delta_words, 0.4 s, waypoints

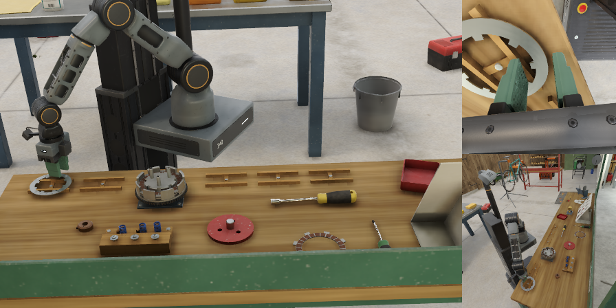R -550 906 1551, 0 100 0, 32 0 95, 31. Base. Camera 1740, -2 49 87, 100 4 0

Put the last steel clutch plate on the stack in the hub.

R right 1 down 12 near 1 tipaway 0 B500500500
